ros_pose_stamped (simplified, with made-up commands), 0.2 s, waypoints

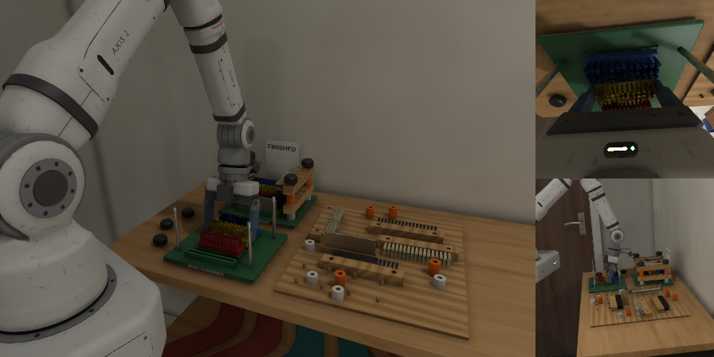R 460 114 41, -25 -11 -96, 35 -94 2, 99. Camera -41 -498 491, 66 65 -38, 69 -72 -2
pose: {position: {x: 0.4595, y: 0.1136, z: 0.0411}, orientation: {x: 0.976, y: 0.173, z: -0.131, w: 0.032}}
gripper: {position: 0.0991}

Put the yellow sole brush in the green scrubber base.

pose: {position: {x: 0.4597, y: 0.1135, z: 0.0379}, orientation: {x: 0.975, y: 0.173, z: -0.133, w: 0.026}}
gripper: {position: 0.1100}
